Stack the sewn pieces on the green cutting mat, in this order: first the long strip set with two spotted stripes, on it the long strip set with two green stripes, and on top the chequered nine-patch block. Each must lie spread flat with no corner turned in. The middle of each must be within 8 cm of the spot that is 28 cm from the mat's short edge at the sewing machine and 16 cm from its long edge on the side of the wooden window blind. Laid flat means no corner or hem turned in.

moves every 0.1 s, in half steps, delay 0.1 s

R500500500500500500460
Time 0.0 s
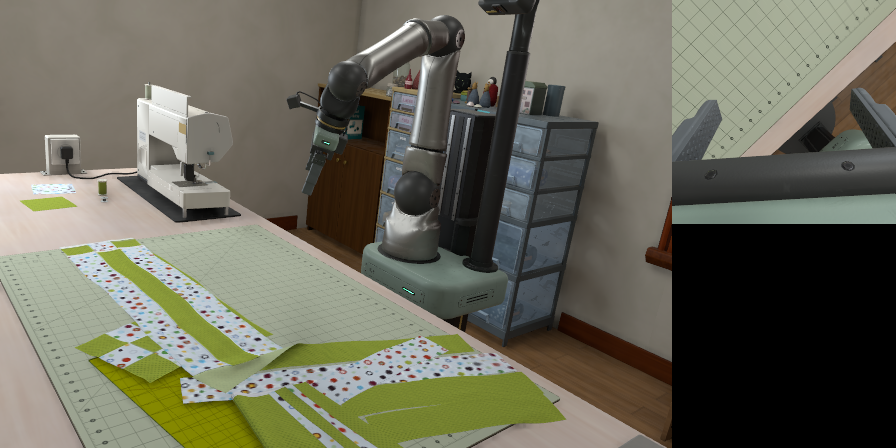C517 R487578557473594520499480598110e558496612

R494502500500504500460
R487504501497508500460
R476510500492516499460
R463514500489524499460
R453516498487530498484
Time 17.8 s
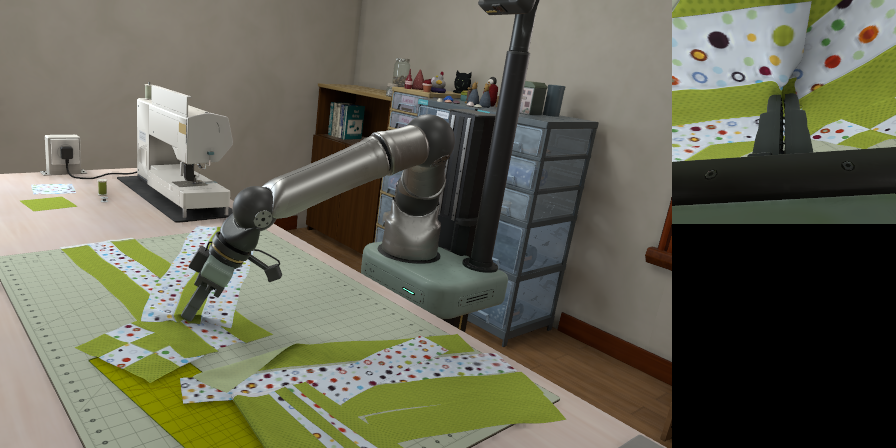C517 R443626483453588495509499400002e545544527

R574486502502482499500
R585496506500478497500
R590500509499474496500
R591500513498474494500
R589502520495474491500
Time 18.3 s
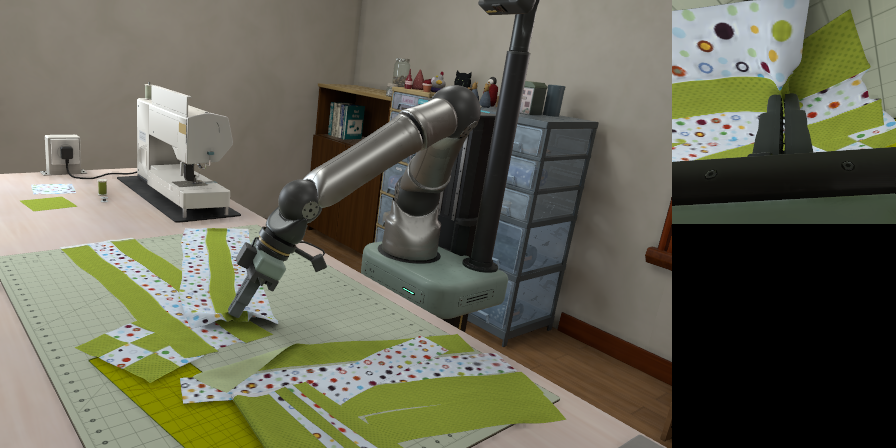C517 R466625485458589485531498405002e557528537

R587502527494474490500
R584502536494474490500
R582502542494474490500
R579502548495474488500
R577502549495474488500
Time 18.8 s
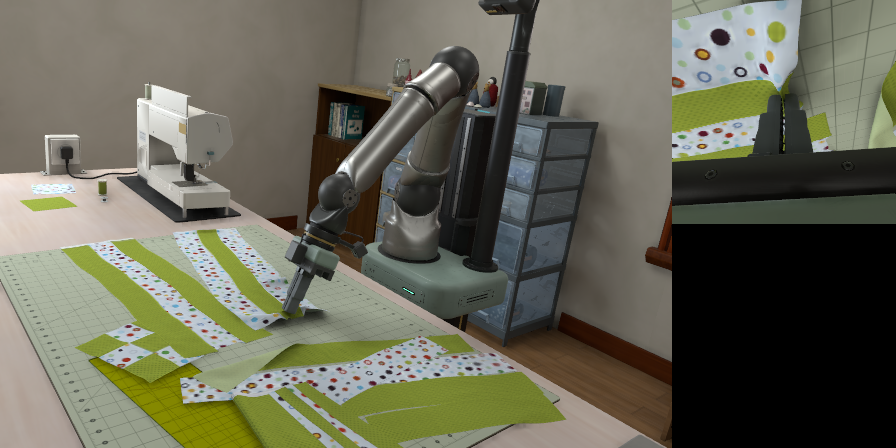C517 R489625495472591470553489416002e554510558

R575504541495476488500
R575504528496478490500
R564506503496484493500
R548506482495492494500e504498502
R529508475e506504489
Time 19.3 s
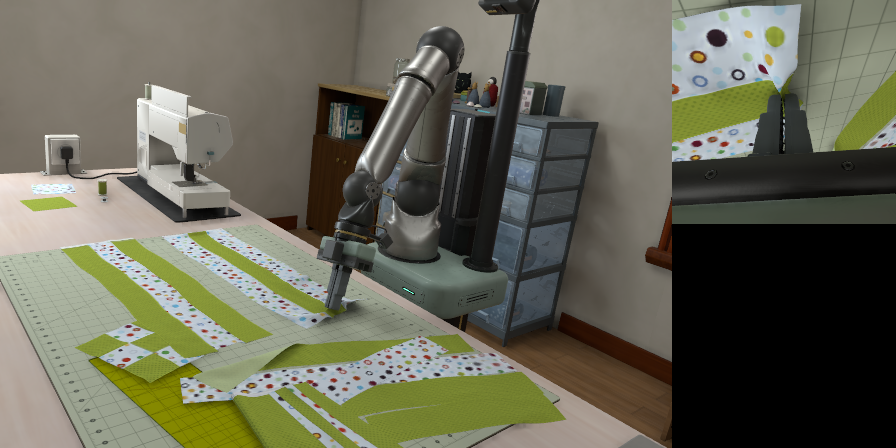C517 R507627500485591463565481426002e551504570

R516506478497500500500e504506489
R505502488497502500500e500502494
hold
hold
hold
R500500500500500500523
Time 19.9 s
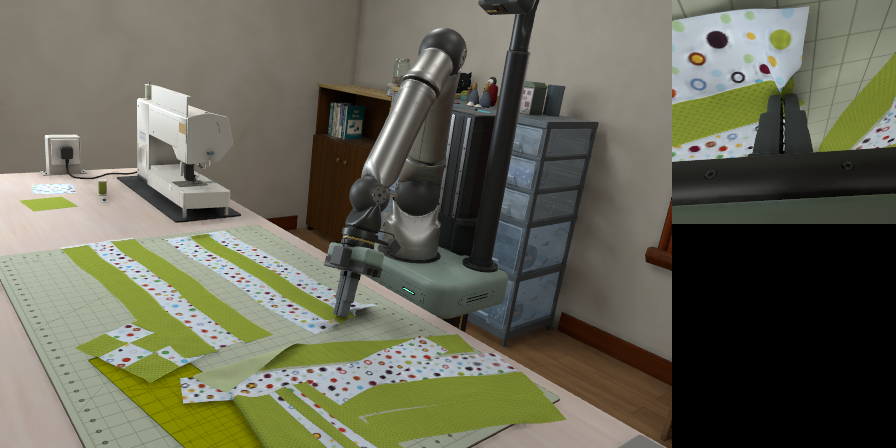C517 R509627497485591461564479426002e551505568

hold
hold
hold
R499494498
R495480497501500502500
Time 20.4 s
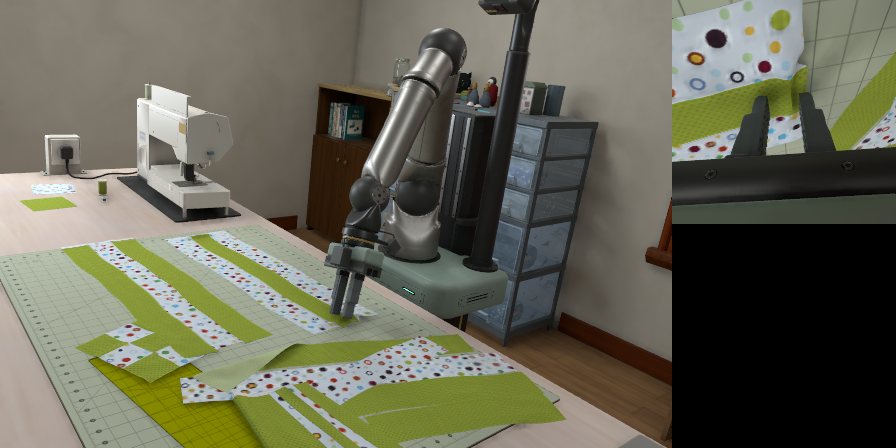C517 R509627497485591461564479426025e552505568

R484464490502500506500
R466452479504500507500
R444452466505500509500
R429462455504500510500
R421478449505500512500
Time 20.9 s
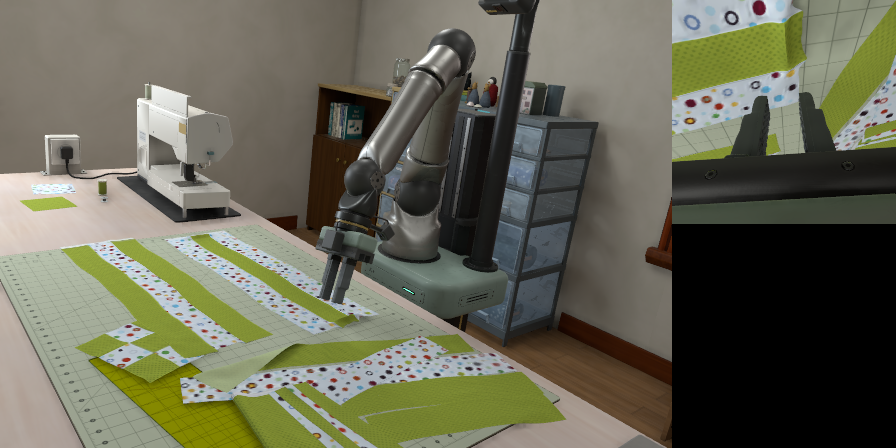C517 R500616491479591464565485426025e556506565

R414488447505502512500
R416502446505502512500
R420514451504500510500
R429524455504500510500
R443530465502500509500e481546448
